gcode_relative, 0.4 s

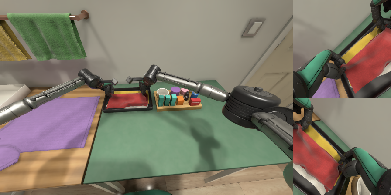R 650 -37 832, 0 0 -100, 98 18 0, 0, tips 16 43 122, 23 57 125, 5 54 123, -10 43 56, -22 42 51. L 648 168 825, -1 0 -100, -99 16 1, 0, tips 16 -44 122, 24 -57 125, 6 -54 124, -10 -43 56, -22 -42 51. Base. Head -5 36. Camera 150 -8 1280, 71 -7 -70, -9 -100 1

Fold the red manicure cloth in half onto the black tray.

T1 G91 G1 X1.4 Y0.1 Z-1.7
T2 G91 G1 X2.4 Y0.7 Z-2.5
